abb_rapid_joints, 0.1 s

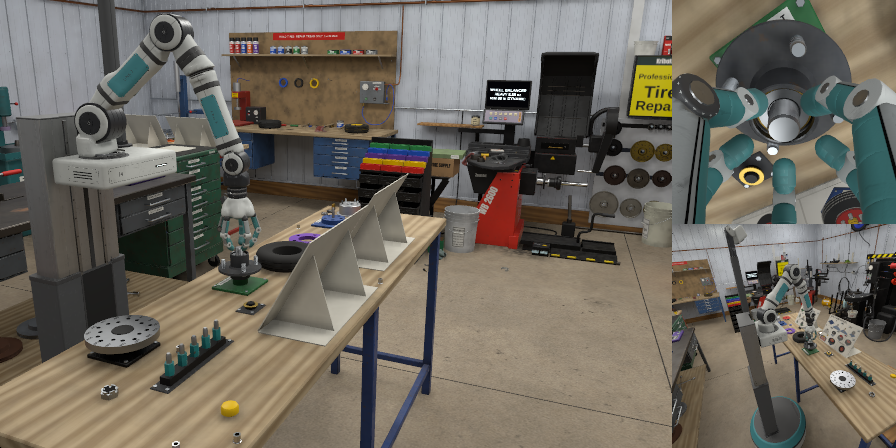R joints -14 38 122 1 20 9, 472 107 140, 0 0 -100, 100 8 0, 47, tips 0 -31 146, 30 -9 147, 19 26 147, -18 25 146, -29 -10 147. Torso joints 936. Base. Camera 1410 -1301 670, -38 88 -27, 92 40 1
MoveAbsJ [-14.3,37.8,122.0,0.7,20.2,8.8], vmax, fine, tool0;
g_MoveTo 46.8;
Set_thumb [0.0,-31.1,146.1];
Set_index [30.1,-9.4,147.3];
Set_middle [18.6,25.9,146.6];
Set_ring [-18.2,25.3,146.4];
Set_little [-29.4,-9.8,146.7];
Set_torso [936.1];
Set_base [0.0,0.0,0.0];

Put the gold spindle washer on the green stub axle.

MoveAbsJ [-13.2,33.7,123.2,0.3,21.8,8.1], vmax, fine, tool0;
g_MoveTo 53.8;
Set_thumb [0.0,-34.6,146.1];
Set_index [34.5,-11.0,146.8];
Set_middle [20.1,28.1,146.5];
Set_ring [-19.8,27.6,146.6];
Set_little [-34.5,-11.4,146.9];
Set_base [-0.1,0.2,0.0];
